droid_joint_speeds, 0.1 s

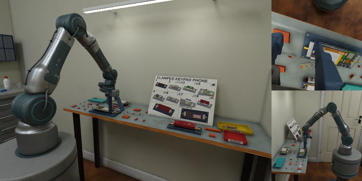R joints 5 25 114 1 41 -5, 516 -39 40, 1 1 -100, 1 100 1, 85. Torso joints 29. Base. Camera -332 -635 405, 88 42 -22, 43 -90 1

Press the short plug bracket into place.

[0.00, 0.02, -0.01, 0.00, -0.01, 0.00, 0.06, -0.002, 0.000, 0.000, 0.00]
